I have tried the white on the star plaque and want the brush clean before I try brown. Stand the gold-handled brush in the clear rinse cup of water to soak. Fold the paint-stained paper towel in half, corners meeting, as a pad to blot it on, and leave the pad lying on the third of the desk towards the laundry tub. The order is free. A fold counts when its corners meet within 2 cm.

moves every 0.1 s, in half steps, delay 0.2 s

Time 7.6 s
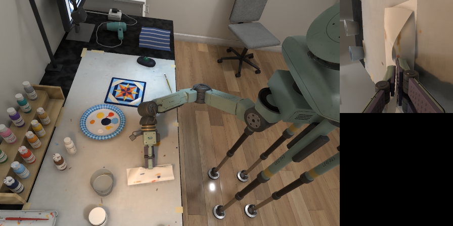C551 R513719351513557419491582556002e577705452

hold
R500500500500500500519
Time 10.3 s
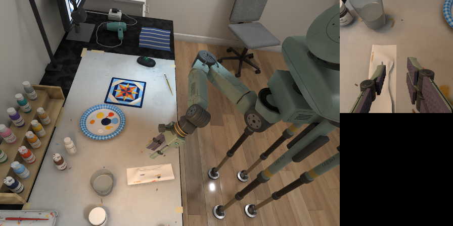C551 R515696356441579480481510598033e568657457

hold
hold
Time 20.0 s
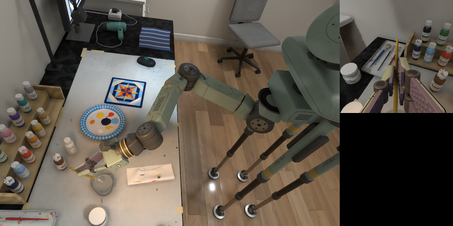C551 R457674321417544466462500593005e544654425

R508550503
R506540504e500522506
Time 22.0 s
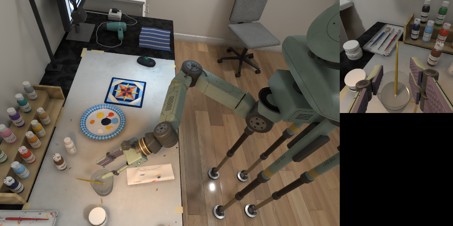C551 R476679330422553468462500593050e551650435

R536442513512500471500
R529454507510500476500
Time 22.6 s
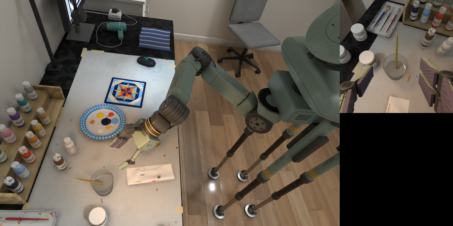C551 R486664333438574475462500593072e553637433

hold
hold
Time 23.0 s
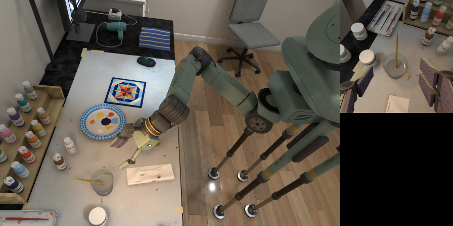C551 R486664333438574475462500593072e552637433

hold
hold
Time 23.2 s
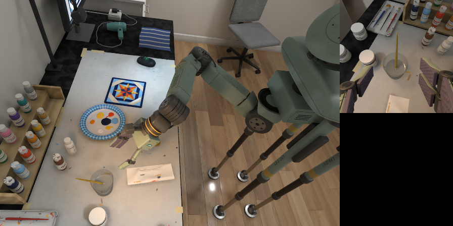C551 R486664333438574475462500593072e552637433

hold
hold
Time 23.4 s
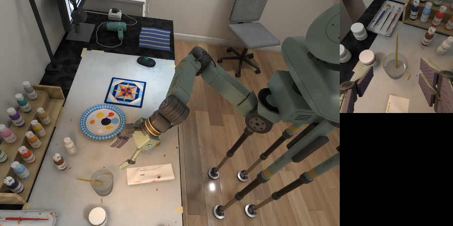C551 R486664333438574475462500593072e552637433

hold
hold
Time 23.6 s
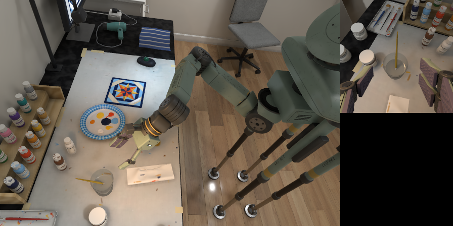C551 R486664333438574475462500593072e552637433

hold
hold
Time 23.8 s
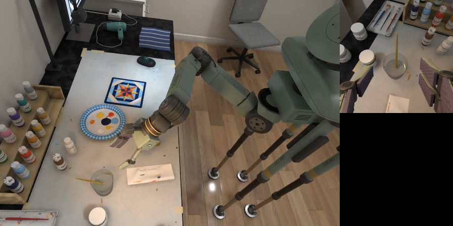C551 R486664333438574475462500593072e552637433

hold
hold
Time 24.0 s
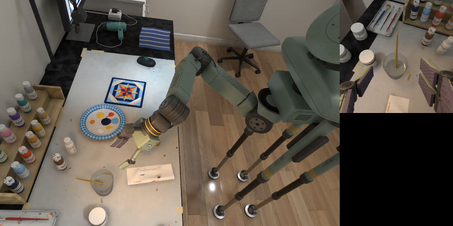C551 R486664333438574475462500593072e552637433

done
